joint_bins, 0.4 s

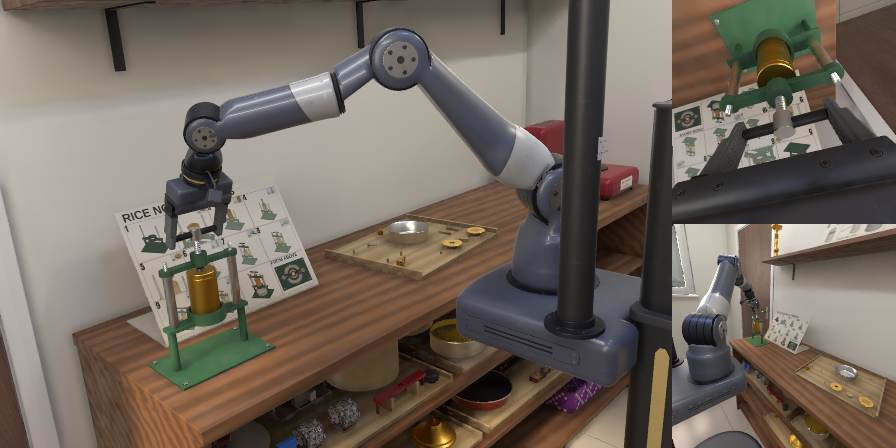R joints -49 53 47 -19 66 56, 537 456 255, 39 0 -92, 1 100 1, 90. Torso joints 573. Base. Camera -468 1009 597, 71 -64 -29, -68 -73 -7

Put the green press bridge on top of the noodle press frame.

128 128 128 128 128 128 242 128 128 128 128
